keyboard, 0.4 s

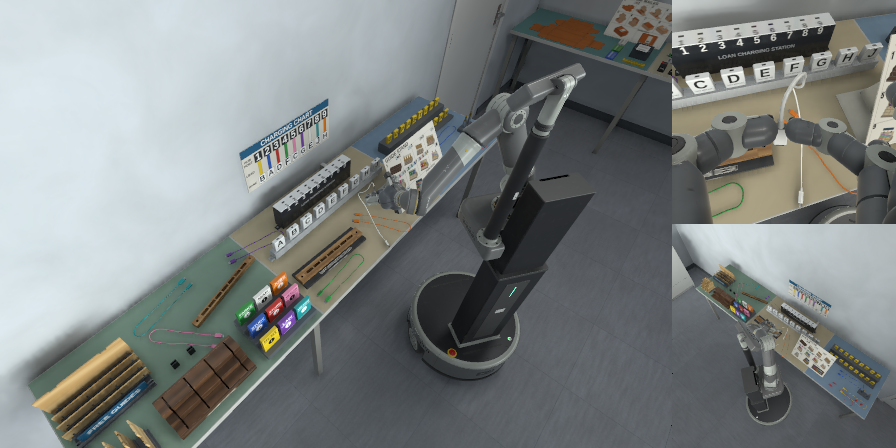R 159 1110 1101, -42 56 72, 86 -2 51, 5, tips 0 -17 158, 30 94 176, 0 11 160, -30 95 176. Base. Camera 1442, 0 76 65, 100 0 0

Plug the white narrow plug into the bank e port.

> a5 r65 w2 i6 q1 l13 x5
